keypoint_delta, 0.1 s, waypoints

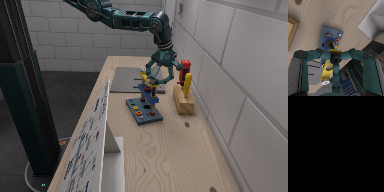R 54 363 735, -30 95 -3, -94 -30 -14, 27, tips 0 -23 135, 18 11 135, -18 10 135. Base. Camera 547, 2 51 86, 100 -4 0

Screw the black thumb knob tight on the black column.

R499500494488495505517505524t500504498i492494495m508495496 B500500500
